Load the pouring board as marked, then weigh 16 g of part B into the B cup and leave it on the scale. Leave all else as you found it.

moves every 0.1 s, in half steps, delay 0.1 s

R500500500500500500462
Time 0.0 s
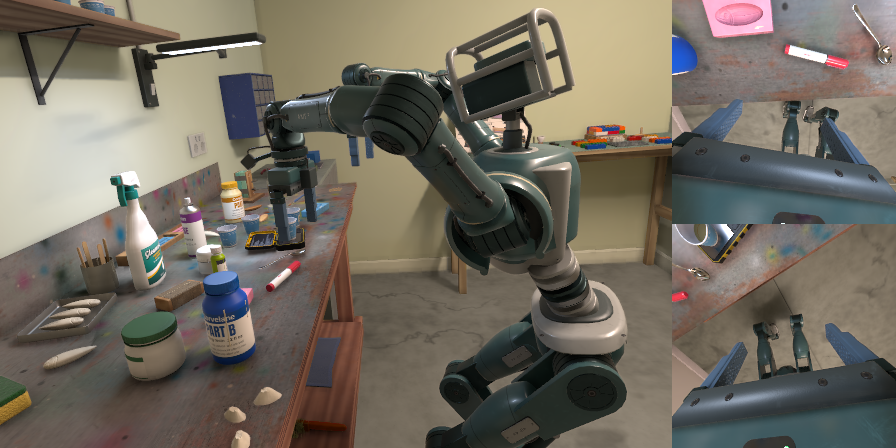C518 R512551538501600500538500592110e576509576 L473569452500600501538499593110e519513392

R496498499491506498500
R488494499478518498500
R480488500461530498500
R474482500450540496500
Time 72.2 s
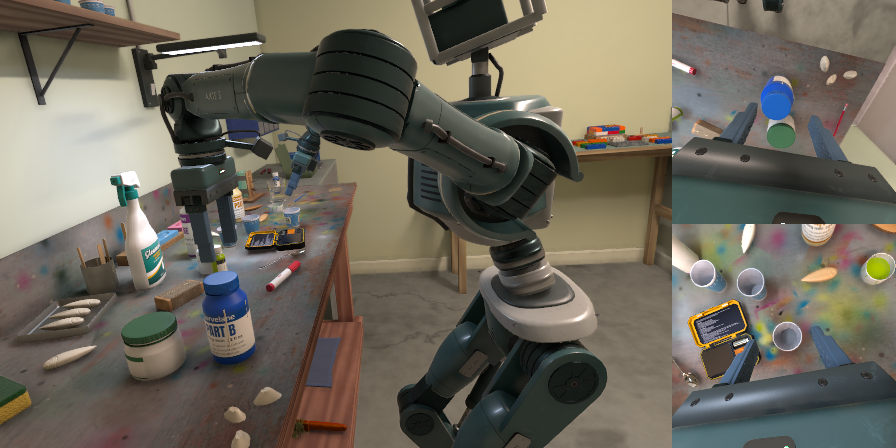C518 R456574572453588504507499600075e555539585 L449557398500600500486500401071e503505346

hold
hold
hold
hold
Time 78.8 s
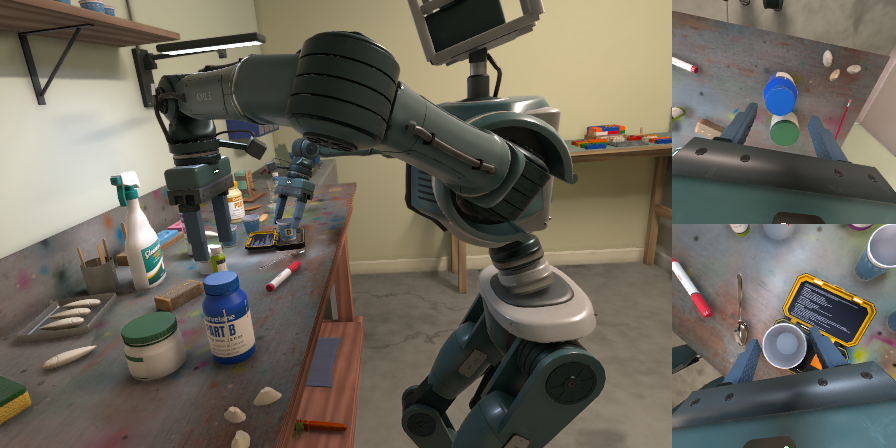C518 R455588525466588467431500572069e539546580 L447557399500600500484500401071e500505346

R498442486505492509500 L497556508
R496446469512484517500 L496554505
R495468451522474527500 L498546503e496500505
R492492438527466536500 L499532502500500500495e499494504
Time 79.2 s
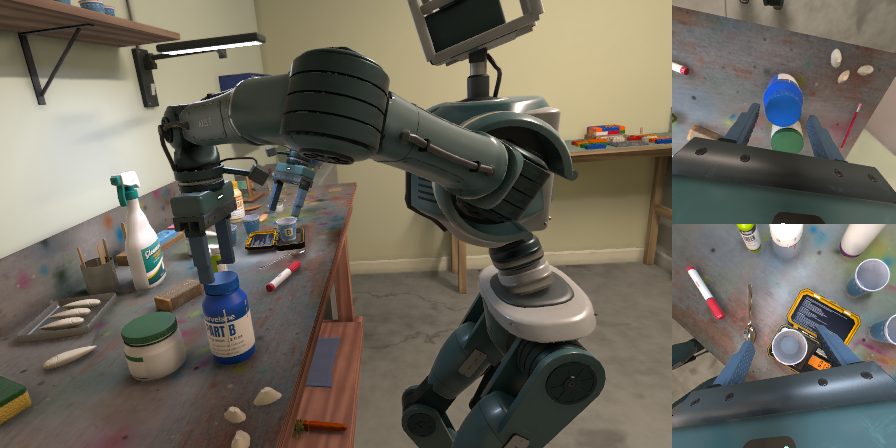C518 R455577522462587469427492568091e537544580 L447568401500600500484500401065e498508346

R493504431529462538500 L500516500e499498502
R494506429531460539500 L500506500500500500495
R494504427529460541500
R494502427529460541500 L500500500500500500495
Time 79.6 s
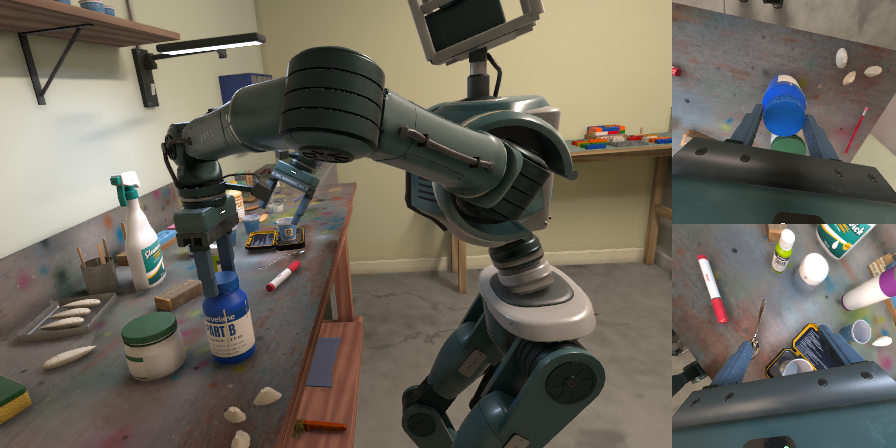C518 R454576508446581475419458540092e531545578 L447573401500600500484500401055e497507347

R492502428531462539500
R492504428531462539500 L500500500500500500495
R494504427529462541500
R495502425528462539500 L500500500500500500495
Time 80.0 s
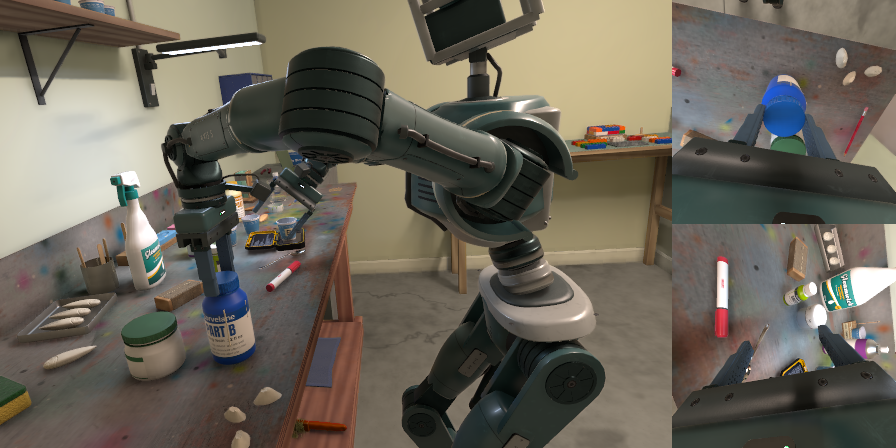C518 R452577492431568474429429503092e523549573 L447573401500600500484500401051e497507347

R495500425529462538500e461514472
R495500425531462539500
R496502424529460541500
R498504425529460541500
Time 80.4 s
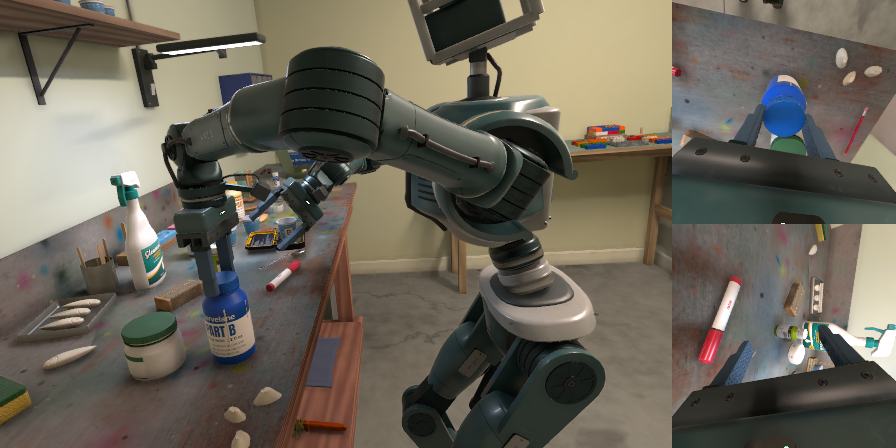C518 R451577475422552466457415468092e514553566 L447573401500600500484500401051e497507347

R499502426531462539500
R499500423531462539500
R499502423529462541500
R501504424528462539500
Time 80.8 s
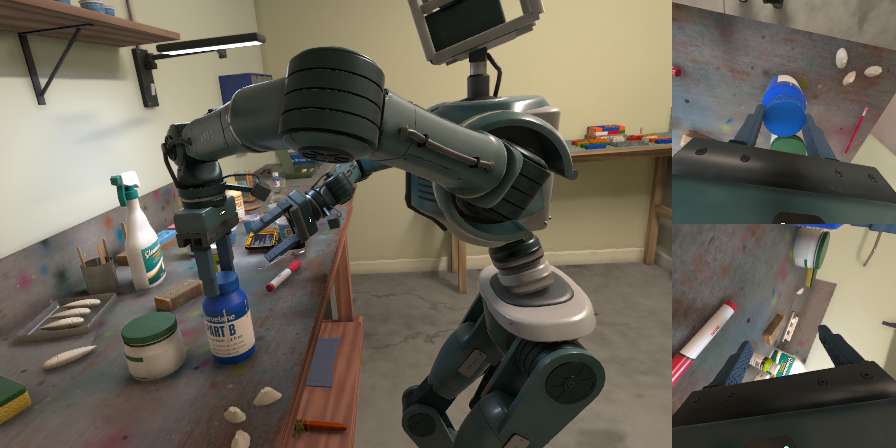C518 R451578458421538452497419441092e507557559 L447573401500600500484500401051e497507347

R502504423529460538500
R502504423531460539500e464482462
R503504424531462539500
R503504424531462539500
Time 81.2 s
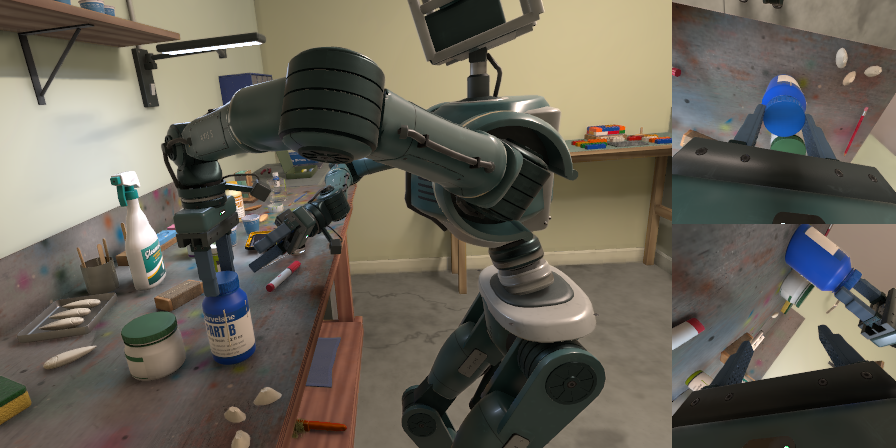C518 R451579443427528438533436431092e500556550 L447573401500600500484500401051e497507347

R503506424529462538500
R503508424529462538500
R504506427529462538500
R504506432526464535500
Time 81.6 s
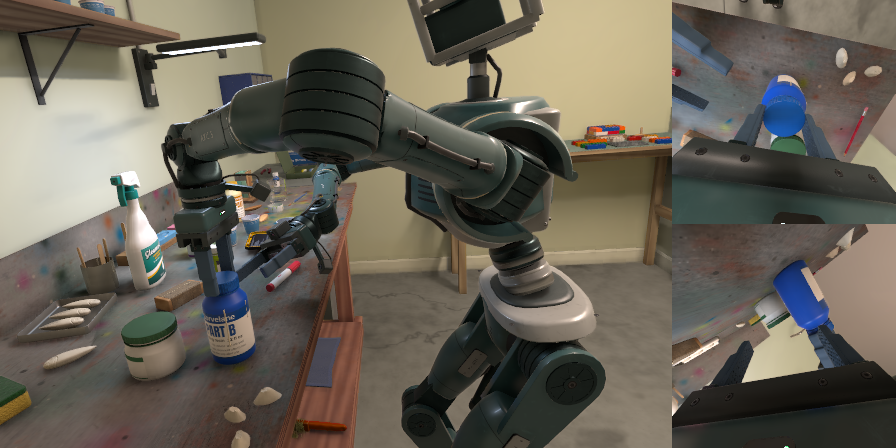C518 R452581424441524423572471437092e492551540 L447573401500600500484500401051e497508347

R505506445521472529500
R504504462515480519500
R502502481508490509500
hold
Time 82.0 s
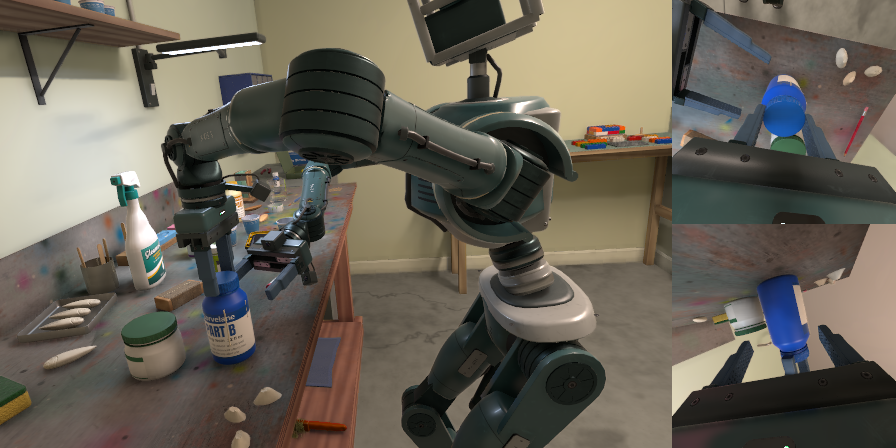C518 R453582412454526415588498452092e487545530 L447573401500600500484500401051e497508347

R500500500500500500500
hold
hold
R491510483500500500496 Le498490499
R483520464
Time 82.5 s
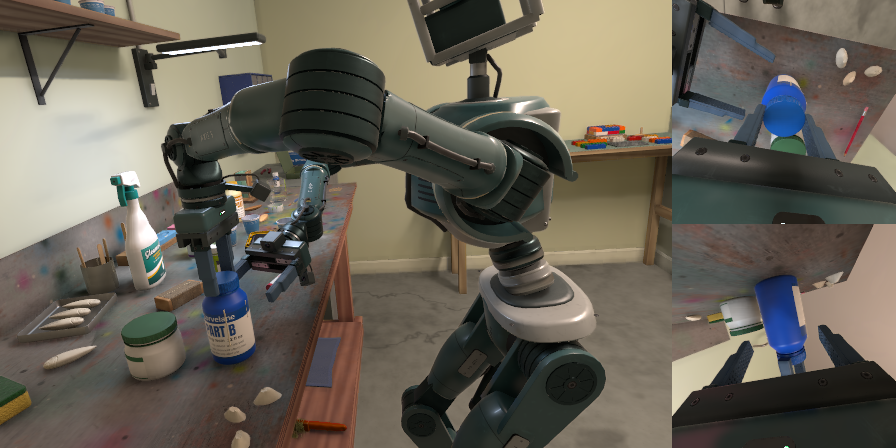C518 R452582411455526415588500453091e487544529 L447573401500600500484500401051e497508347

R480526451
R480528451
R481522460
R483518466
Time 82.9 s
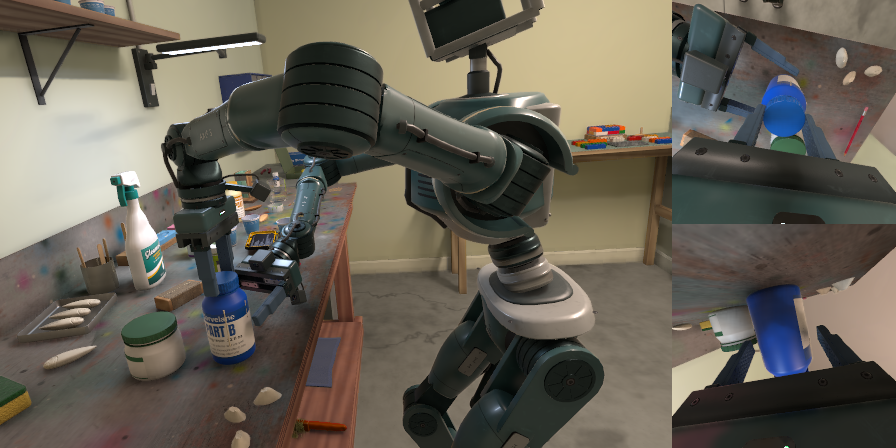C518 R448587401455526415589500453088e485549520 L447573401500600500484500401051e497506347

R484516472
R487512475
R494508485
R498502496
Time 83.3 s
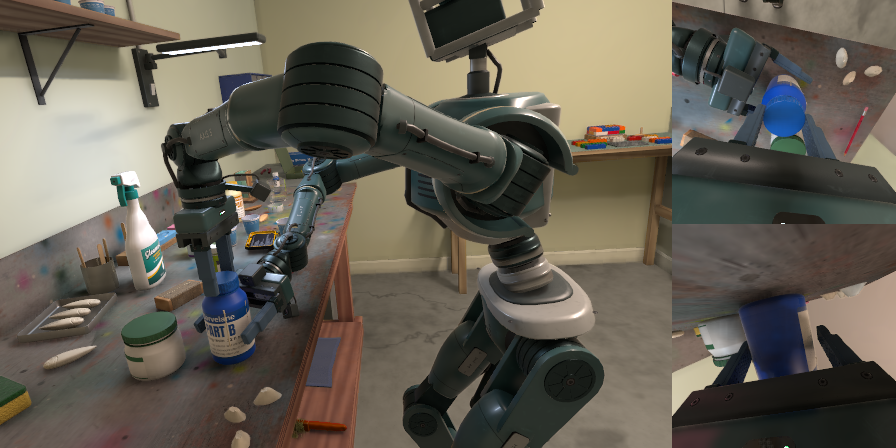C518 R445591395455526415588500453088e485553512 L447573401500600500484500401051e497506347

hold
R499500502500500500495
R500500500
hold
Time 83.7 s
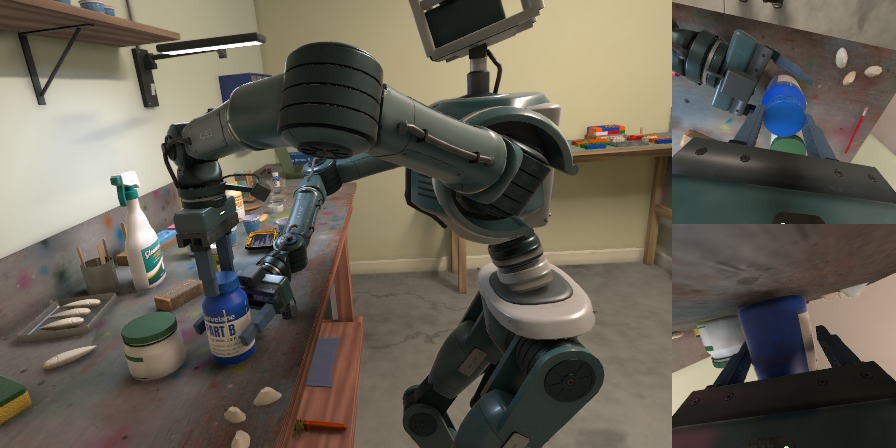C518 R445591395455526415588500453083e485553512 L447573401500600500484500401051e497506347

R500500500500500500495
R500500500
R500500500500500500495
hold
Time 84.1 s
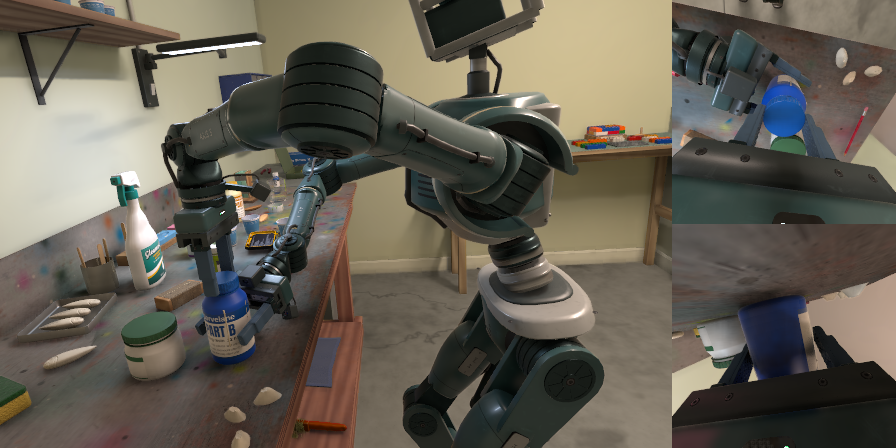C518 R445591395455526415588500453073e485553512 L447573401500600500484500401051e497506347

R500500500500500500495
hold
R503500500500500500495
hold
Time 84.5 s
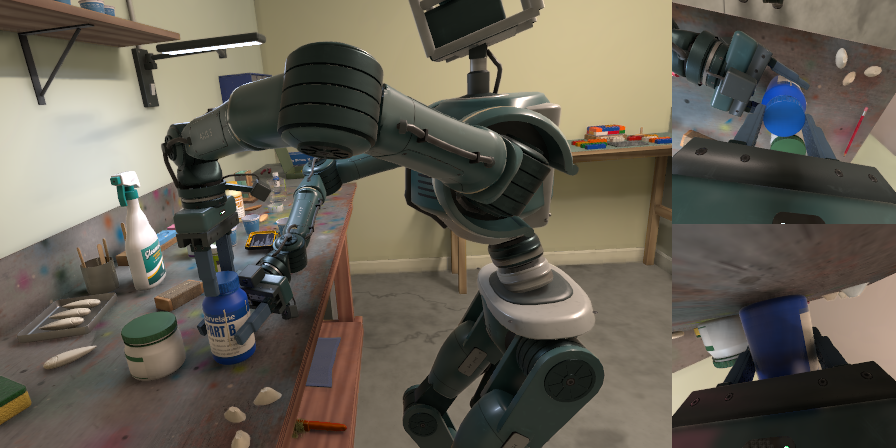C518 R444591395455526415588500453067e485553512 L447573401500600500484500401051e497506347

hold
hold
R501500498500500500495
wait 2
R501500498500500500505 L499500502502484501500
L499500502502466501500
L499500502500446503500
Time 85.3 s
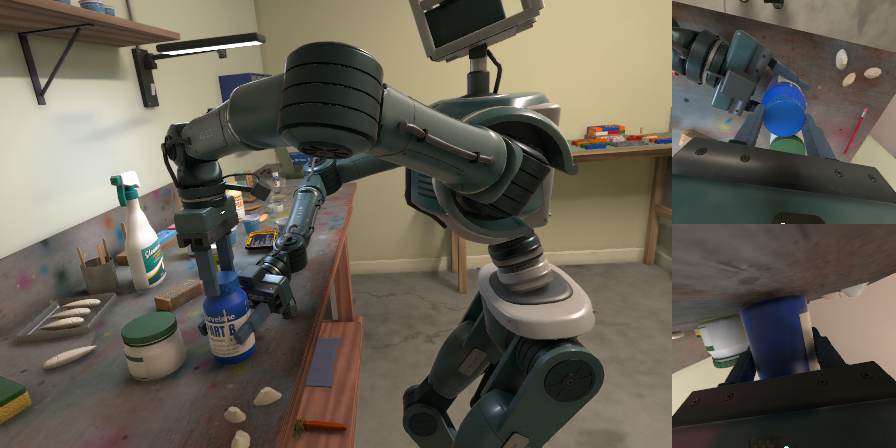C518 R445591395455526415588500453065e485553512 L447573401501600500488500401051e497506347

L499498502500426503500
L499498502500408503500
L499498502500398503500
L499498502500394503500
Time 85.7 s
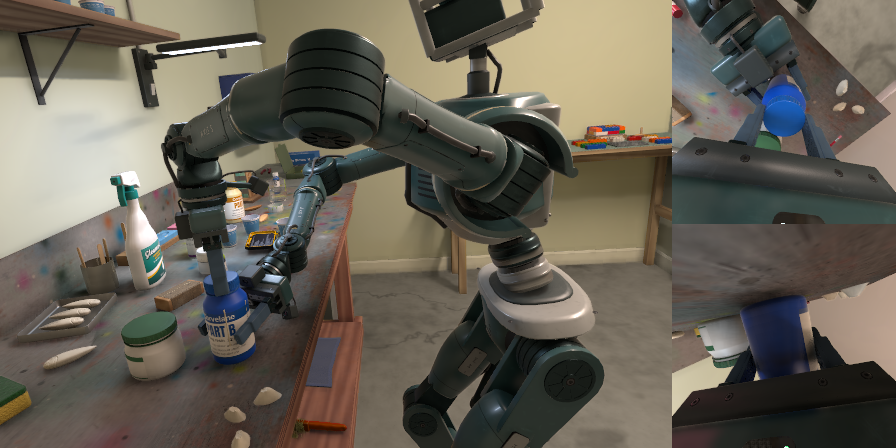C518 R445591395455526415588500453065e485553512 L447573401501600500530499405051e498503348

L499498502500394503500e502488507
R501500498 L497498500500392503500
L497498500500392503500
L499498502498390503500
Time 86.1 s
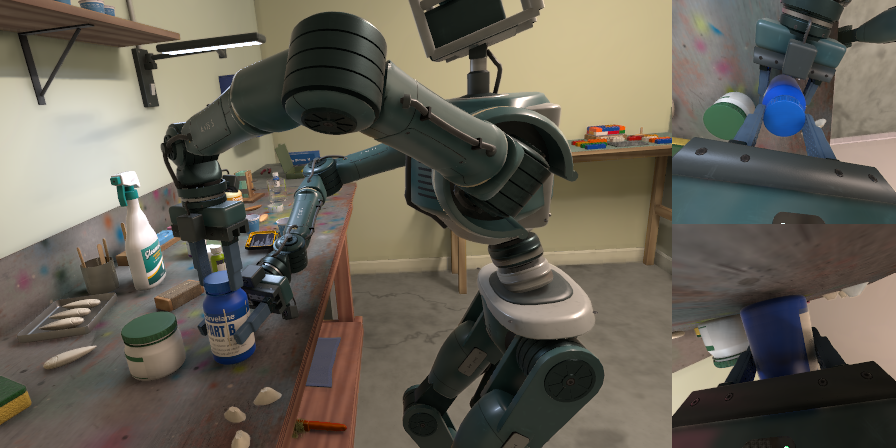C518 R444591395455526415588500453065e485554512 L447573401501600500593499464051e499500349

L499498502498390503500
L499498502498392503500e500496503
L497498500498392503500
L497500500498392503500e500500500
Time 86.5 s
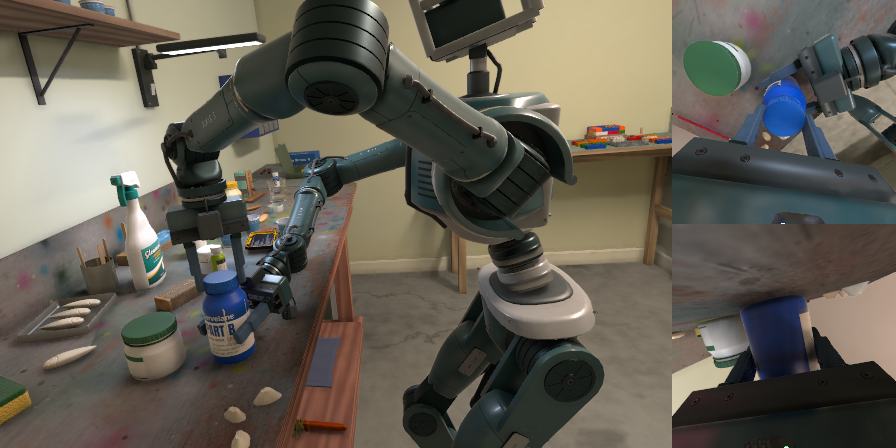C518 R444591395455525415588499453065e486554512 L447572401501600500590499543051e500497351

L497498500498392503500
L497498500498392503500e498504499
L497498500498392503500
L498500499499392502500e500500500
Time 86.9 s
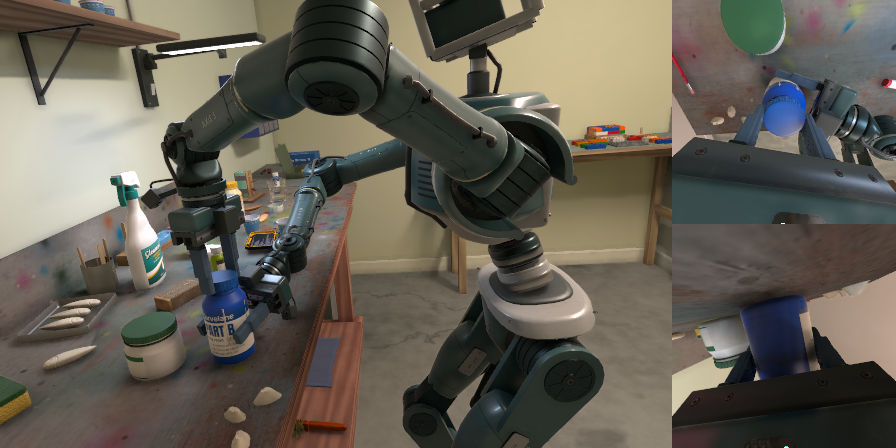C518 R444591395455525415588499453065e485554512 L447572401501600500531500595051e499497351

L498498499499392502500e500500500
L498498499499392502500e500496503
L498498499497392500500e500498503
L498498499497392500500e498500503
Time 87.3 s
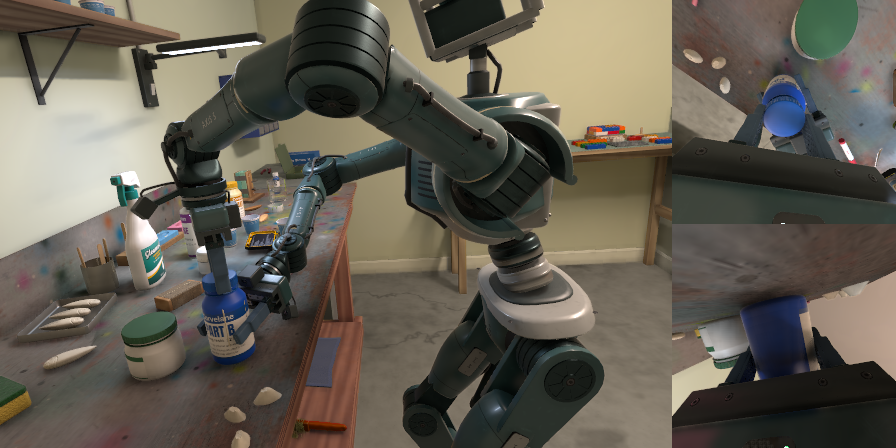C518 R444591395455526415588499453065e485553511 L447572401501600501453500588051e500497351

L498498499499390502500e497502500
L498498499499392502500
L498498499499396502500e499500502
L498498499499412502500
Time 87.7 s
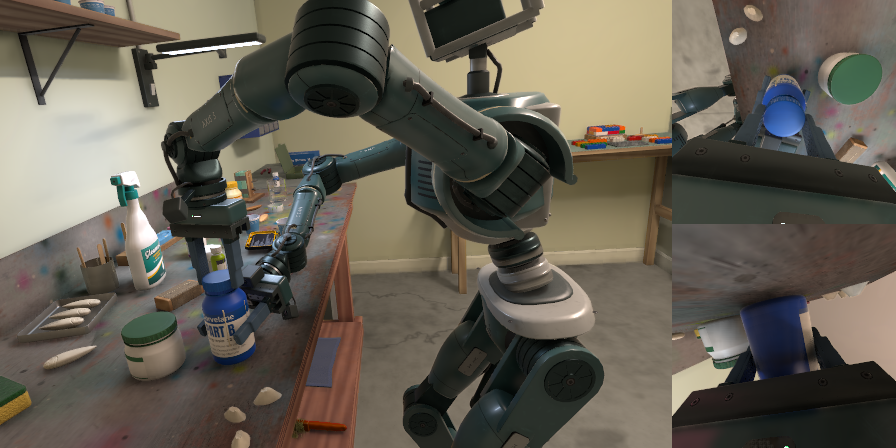C518 R444591395455526415588499453065e485553511 L447572401500600500404500527051e500496351

L498498499500436500500e499500502
L500494500500464500500
L499492502
L500494500
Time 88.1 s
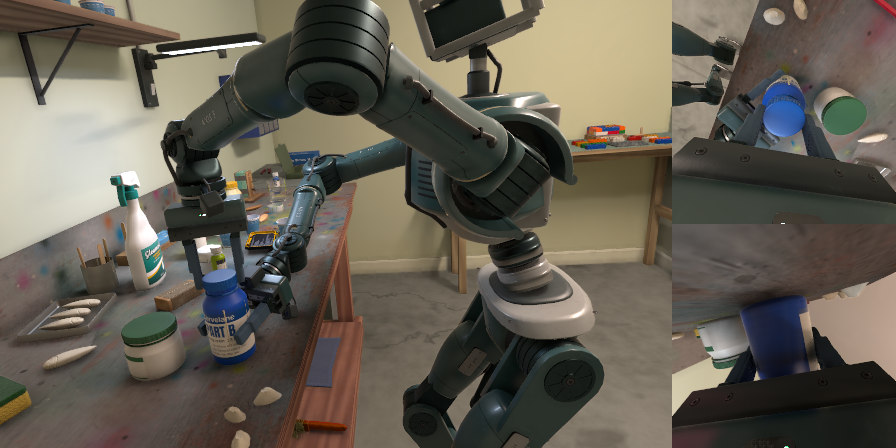C518 R445591395455526415588500453065e485553511 L447571401501600500402501478051e500497351

L500496500
hold
hold
L500480500
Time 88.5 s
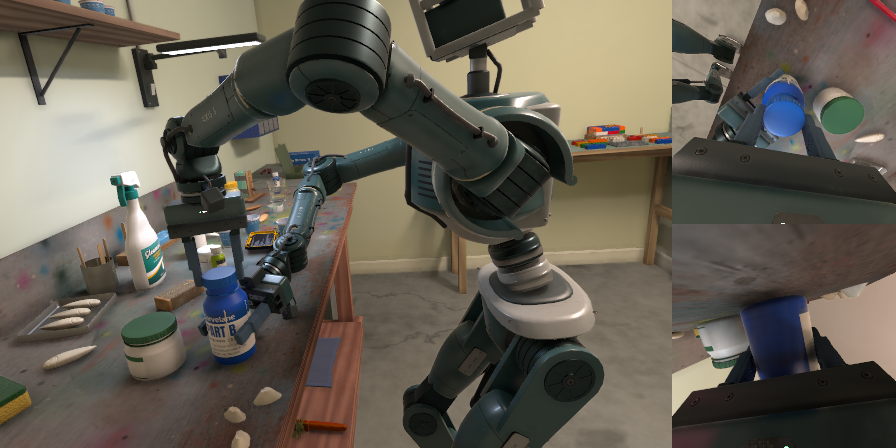C518 R445591395455526415588500453065e485553511 L447571401500600500402500478051e500496351

L502462494
L511456476
L523458454
L531464441
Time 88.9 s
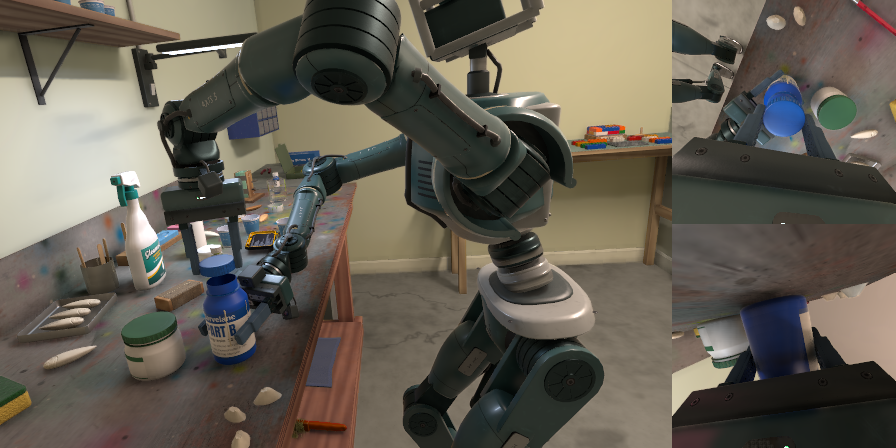C518 R445591395455526415588500453065e485553511 L448564399500600500402500478051e503494350

L534474437
L528482448
L518486464
L509492482
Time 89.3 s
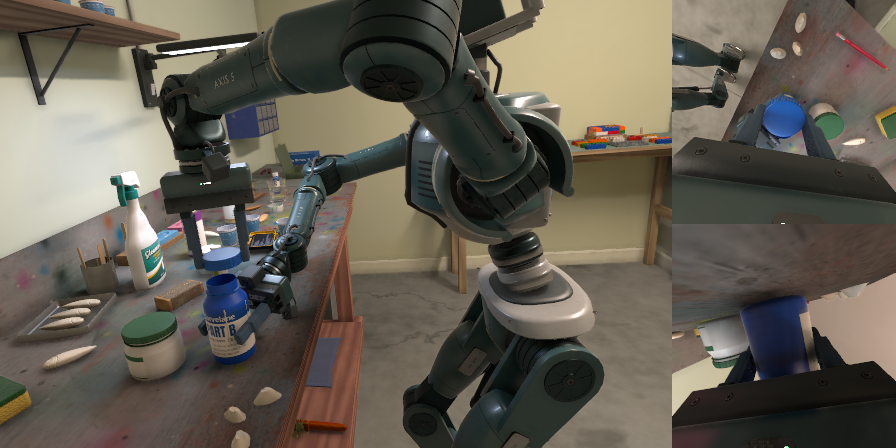C518 R445591395455526415588500453065e485553512 L454558386500600501402500478051e513495340

hold
hold
hold
hold
L491494531
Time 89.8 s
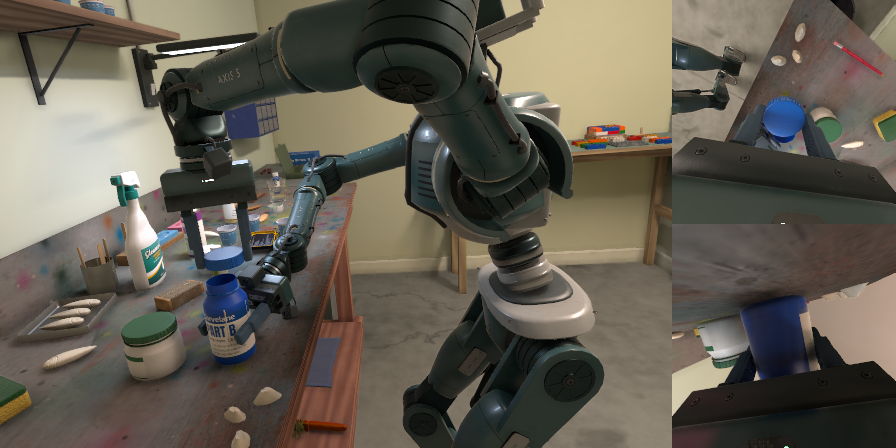C518 R445591395455526415588500453065e485553511 L455557384500600500402500478051e515495338

L486490557e468484538
L492492547
L498498516
L500500500
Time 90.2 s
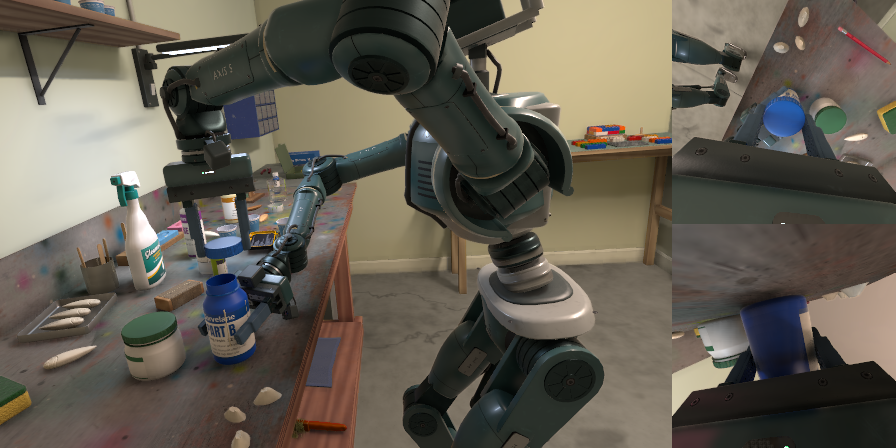C518 R445591395455526415588500453065e485553511 L453555392501600499402500478051e510493344

hold
hold
R501482506
R505466514501500498500
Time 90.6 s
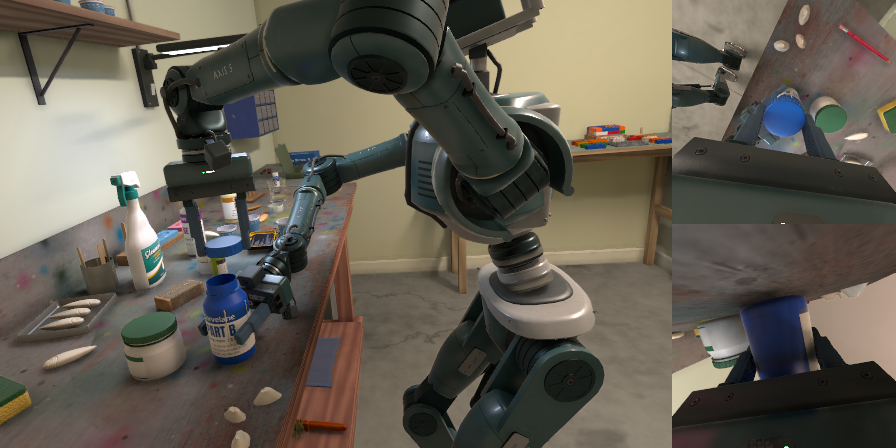C518 R445591395455526415588500453065e485553511 L453555392500600500402500478051e510493343

R513460538502498497500
R522466563505496494500
R524468580505494494500
R526470584506494492500
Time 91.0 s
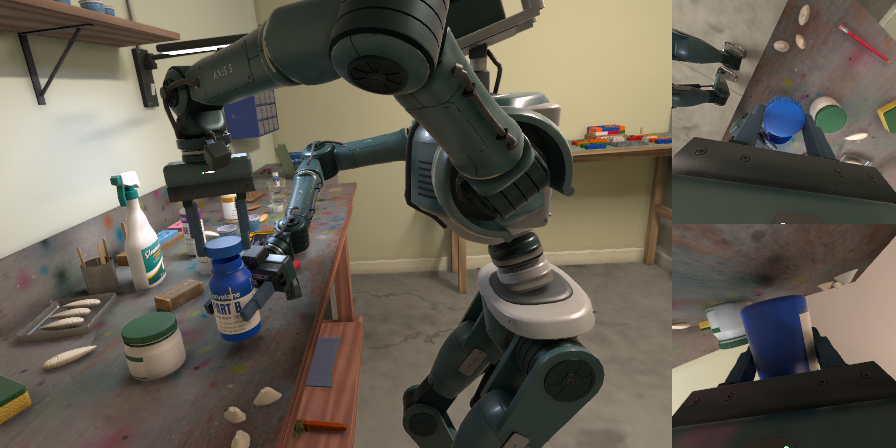C518 R447585401456528415589499454065e485543519 L453555392500600500402500478051e510493343

R526474586505494491500
R527476589505494491500
R526480596507492491500
R527484599509492489500
